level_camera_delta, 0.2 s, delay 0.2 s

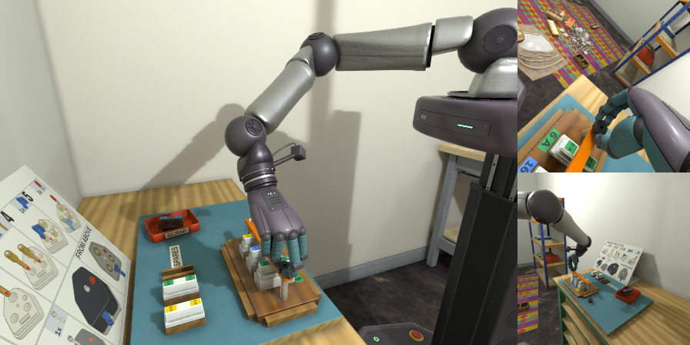R 42 312 415, 0 100 0, 48 0 -88, 17, tips 11 31 124, 24 63 125, 6 64 125, -10 43 56, -22 42 51. Camera 1180, 0 33 95, 100 1 0

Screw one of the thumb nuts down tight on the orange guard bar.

R500499500500495500504t499497500i500503500m500503500r500500500l501499501
